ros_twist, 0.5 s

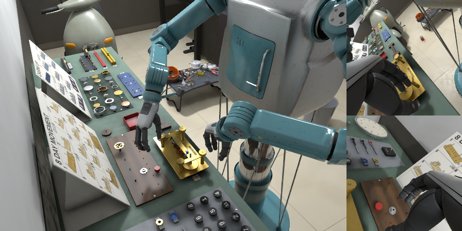R 472 -18 110, -4 12 -99, 85 52 3, 58, tips 16 6 125, 24 79 125, 6 79 125. L 325 147 135, 0 0 -100, 0 100 0, 30, tips 15 -25 125, 24 -69 126, 6 -69 125. Base. Camera 692 640 717, -34 -73 -59, -89 45 -4

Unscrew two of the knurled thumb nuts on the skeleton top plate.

right_twist: {linear: {x: -0.117, y: -0.041, z: 0.002}, angular: {x: -0.10, y: -0.01, z: -0.68}}
right_gripper: {position: 0.035}
right_thumb: {thumb_x: -0.002, thumb_y: 0.010, thumb_z: 0.001}
right_index: {index_x: 0.000, index_y: -0.008, index_z: 0.000}
right_middle: {middle_x: 0.000, middle_y: -0.008, middle_z: 0.000}
left_twist: {linear: {x: 0.006, y: -0.069, z: -0.023}, angular: {x: 0.00, y: 0.00, z: -0.73}}
left_gripper: {position: 0.030}
left_thumb: {thumb_x: 0.000, thumb_y: 0.000, thumb_z: 0.000}
left_index: {index_x: 0.000, index_y: 0.000, index_z: 0.000}
left_middle: {middle_x: 0.000, middle_y: 0.000, middle_z: 0.000}
cmd_vel: {linear: {x: 0.000, y: 0.000}, angular: {z: 0.000}}
